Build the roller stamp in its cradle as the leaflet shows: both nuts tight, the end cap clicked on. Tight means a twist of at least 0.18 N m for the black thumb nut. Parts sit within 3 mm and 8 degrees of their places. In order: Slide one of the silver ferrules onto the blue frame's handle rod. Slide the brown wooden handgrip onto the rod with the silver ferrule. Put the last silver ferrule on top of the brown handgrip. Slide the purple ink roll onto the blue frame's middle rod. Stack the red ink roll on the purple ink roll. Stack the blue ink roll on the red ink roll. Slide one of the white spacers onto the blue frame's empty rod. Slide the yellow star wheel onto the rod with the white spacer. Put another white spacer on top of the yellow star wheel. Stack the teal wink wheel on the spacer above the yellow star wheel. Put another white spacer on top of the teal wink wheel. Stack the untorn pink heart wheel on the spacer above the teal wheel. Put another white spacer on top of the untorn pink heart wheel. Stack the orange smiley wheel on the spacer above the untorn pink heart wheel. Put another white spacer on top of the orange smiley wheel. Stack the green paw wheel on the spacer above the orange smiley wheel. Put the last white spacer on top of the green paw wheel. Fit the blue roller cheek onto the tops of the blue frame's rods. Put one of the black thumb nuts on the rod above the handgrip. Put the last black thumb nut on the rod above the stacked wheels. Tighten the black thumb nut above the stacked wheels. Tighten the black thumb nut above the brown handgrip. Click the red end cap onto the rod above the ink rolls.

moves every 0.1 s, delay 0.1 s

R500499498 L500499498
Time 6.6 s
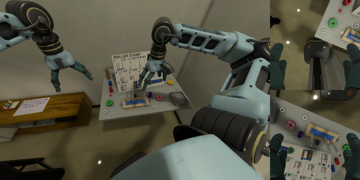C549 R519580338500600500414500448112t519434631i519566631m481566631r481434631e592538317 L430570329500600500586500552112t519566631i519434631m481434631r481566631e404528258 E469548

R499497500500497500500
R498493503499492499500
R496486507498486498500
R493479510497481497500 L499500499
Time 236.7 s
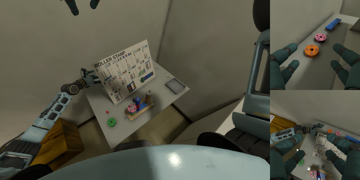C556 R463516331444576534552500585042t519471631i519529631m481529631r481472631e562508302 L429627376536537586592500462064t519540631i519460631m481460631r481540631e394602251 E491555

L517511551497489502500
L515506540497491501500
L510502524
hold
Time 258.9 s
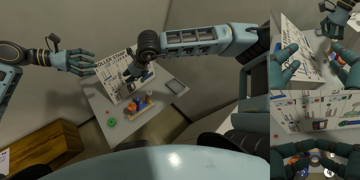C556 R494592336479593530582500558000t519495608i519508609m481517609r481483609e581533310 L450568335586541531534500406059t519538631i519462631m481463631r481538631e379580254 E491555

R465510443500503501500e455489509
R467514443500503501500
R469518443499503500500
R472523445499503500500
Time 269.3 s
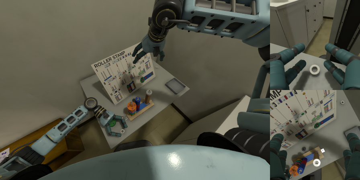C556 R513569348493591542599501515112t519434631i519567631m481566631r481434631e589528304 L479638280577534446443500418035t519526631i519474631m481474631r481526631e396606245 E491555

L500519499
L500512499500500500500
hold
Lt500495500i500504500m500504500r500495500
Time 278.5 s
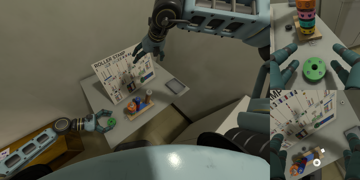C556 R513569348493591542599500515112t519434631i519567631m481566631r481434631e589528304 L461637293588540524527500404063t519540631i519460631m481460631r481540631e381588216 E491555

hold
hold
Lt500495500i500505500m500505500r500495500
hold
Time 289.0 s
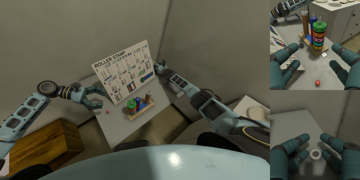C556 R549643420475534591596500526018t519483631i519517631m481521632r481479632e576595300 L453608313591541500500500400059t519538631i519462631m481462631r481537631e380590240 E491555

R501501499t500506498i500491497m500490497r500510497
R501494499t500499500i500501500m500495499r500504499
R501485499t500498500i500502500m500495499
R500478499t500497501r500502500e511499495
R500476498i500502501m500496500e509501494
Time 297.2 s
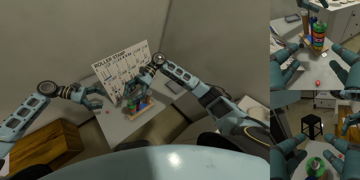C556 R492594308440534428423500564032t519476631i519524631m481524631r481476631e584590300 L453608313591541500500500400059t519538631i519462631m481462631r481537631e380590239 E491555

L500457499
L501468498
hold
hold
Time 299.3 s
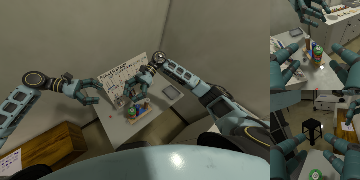C556 R492592308440534428423500564032t519476631i519524631m481524631r481476631e584590300 L453594313591541500500500400059t519538631i519462631m481462631r481537631e378587241 E491555

R500475499e500474500 L500474498e500474501
R501474499e500475500 L500474499e500475501
R501474499e500475500 L500474499e501476501
R501473499e500475500 L501474499e501476502
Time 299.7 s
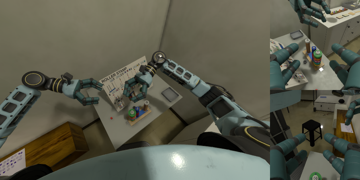C556 R492592308440534428423500564032t519476631i519524631m481524631r481476631e584590300 L453594313591541500500500400059t519538631i519462631m481462631r481537631e378587241 E491555

R501475498e499475500 L501475499e501476501
R501475498e499475500 L501474499e501475501
R501475499e499474500 L501474499e501474501
R500473499e499473500 L501473499e501474501
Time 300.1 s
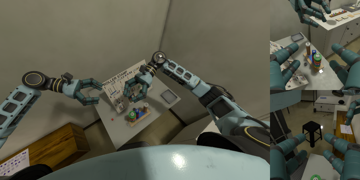C556 R492593308440534428423500564032t519476631i519524631m481524631r481476631e584590300 L453594313591541500500500400059t519538631i519462631m481462631r481537631e378587241 E491555

R500472499e499472501 L501472498e500473501
R501472499e500473501 L501473498e500474501
R501474499e500475500 L500475499e500475501
R501475499e499475500 L501474499e501476502
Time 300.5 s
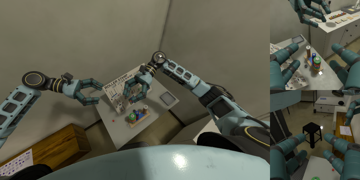C556 R492592308440534428423500564032t519476631i519524631m481524631r481476631e584590300 L453594312591541500500500400059t519538631i519462631m481462631r481537631e378587241 E491555

R501476499e499475500 L501475499e501475501
R501478499e499475499 L501478499e501476500
R501483498e500479499 L500484499e501480500
R501489498e500486500 L500489499e501487500
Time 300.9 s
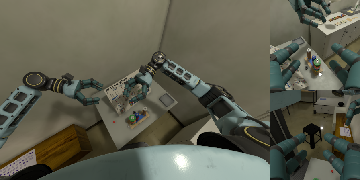C556 R492593308440534428423500564032t519476631i519524631m481524631r481476631e584590300 L453595313591541500500500400059t519538631i519462631m481462631r481537631e378587241 E491555

hold
hold
hold
hold
R500499499 L501499498 B501502496
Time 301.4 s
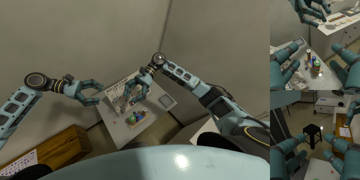C556 R492594307440534428423500564032t519476631i519524631m481524631r481476631e584589300 L453596313591541500500500400059t519538631i519462631m481462631r481537631e379586241 E491555

B503507487
B506513475
B508518463
B511523453
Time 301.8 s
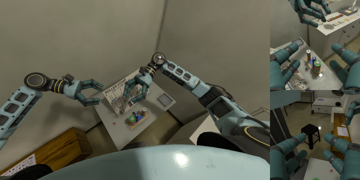C556 R492594308440534428423500564032t519476631i519524631m481524631r481476631e583589302 L452595313591541500500500400059t519538631i519462631m481462631r481537631e378586239 E491555

B514528444
B516532436
B518534429
B519536424
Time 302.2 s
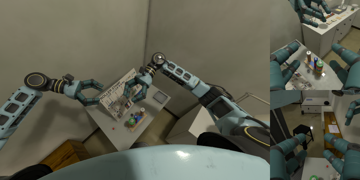C556 R492594308440534428423500564032t519476631i519524631m481524631r481476631e584589302 L453596313591541500500500400059t519538631i519462631m481462631r481537631e380586237 E491555

B520538420
B520539419
B520539419
B520538421
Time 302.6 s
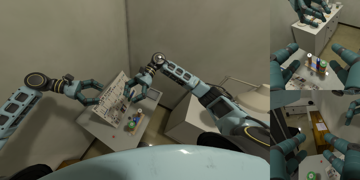C556 R492594308440534428423500564032t519476631i519524631m481524631r481476631e584589302 L453596313591541500500500400059t519538631i519462631m481462631r481537631e380586237 E491555

B519537425
B517534431
B515531437
B513527445
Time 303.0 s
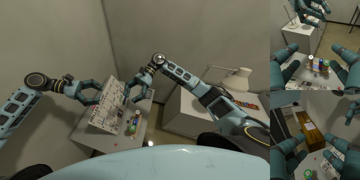C556 R492594308440534428423500564032t519476631i519524631m481524631r481476631e585589301 L453596313591540500500500400059t519538631i519462631m481462631r481537631e381586237 E491555

B511522455
B508516466
B506511477
B503506488
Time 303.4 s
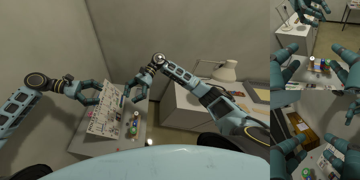C556 R493594307440534428423500564032t519476631i519524631m481524631r481476631e585589300 L453596312591540500500500400059t519538631i519462631m481462631r481537631e380586239 E491555

hold
B499501497
B499501494
B499502490
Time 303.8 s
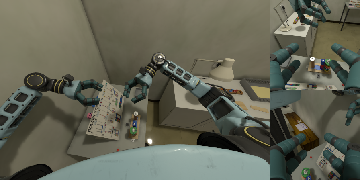C556 R492594307440534428423500564032t519476631i519524631m481524631r481476631e584589300 L453595312591541500500500400059t519538631i519462631m481462631r481537631e378586240 E491555

B500502487
B500503485
B500503484
B499503484
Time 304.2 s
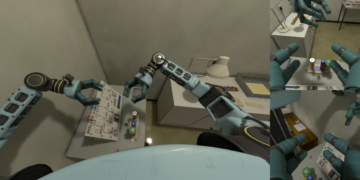C556 R492594308440534428423500564032t519476631i519524631m481524631r481476631e584589301 L453595313591541500500500400059t519538631i519462631m481462631r481537631e379586240 E491555

L501499498 B499503484
B499504484
B500503485
B500502488
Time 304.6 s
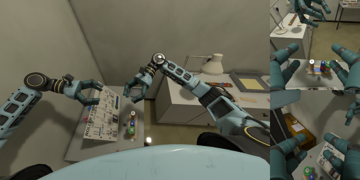C556 R492594308440534428423500564032t519476631i519524631m481524631r481476631e584589301 L453595313591541500500500400059t519538631i519462631m481462631r481537631e378586240 E491555

B500502491
B500502494
B500501497
hold
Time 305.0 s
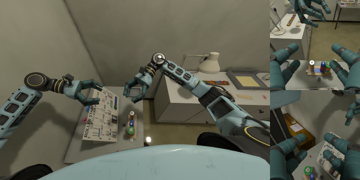C556 R492594308440534428423500564032t519476631i519524631m481524631r481476631e584589300 L453595313591541500500500400059t519538631i519462631m481462631r481537631e378586241 E491555

hold
hold
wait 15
B500500493
B500500480
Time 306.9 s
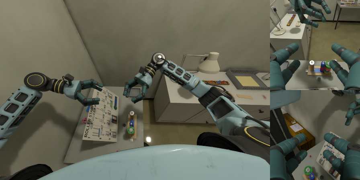C556 R492594308440534428423500564032t519476631i519524631m481524631r481476631e584589300 L452595313591541500500500400059t519538631i519462631m481462631r481537631e378586241 E491555

B499501463
B499501448
B499501437
B499501431
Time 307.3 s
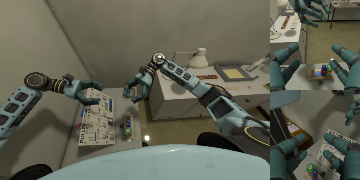C556 R492594308440534428423500564032t519476631i519524631m481524631r481476631e583589302 L453596313591540500500500400059t519538631i519462631m481462631r481537631e379586238 E491555

B499501430
B499501433
B499501441
B499501453
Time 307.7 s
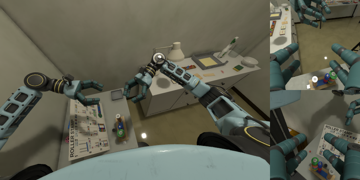C556 R492594307440534428423500564032t519476631i519524631m481524631r481476631e582589302 L453595312591541500500500400059t519538631i519462631m481462631r481537631e378586238 E491555

B500501468
B500501484
B499504488
B497510478
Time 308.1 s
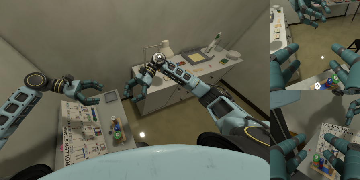C556 R492594308440534428423500564032t519476631i519524631m481524631r481476631e584589300 L453595313591541500500500400059t519538631i519462631m481462631r481537631e378586240 E491555

B496517460
B494523445
B493527437
B493528435
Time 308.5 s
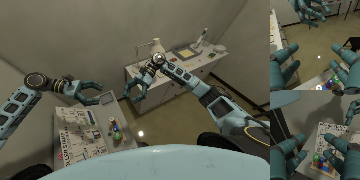C556 R492594307440534428423500564032t519476631i519524631m481524631r481476631e583589303 L452595312591541500500500400059t519538631i519462631m481462631r481537631e379586238 E491555

B494526439
B495522449
B496516465
B498508483
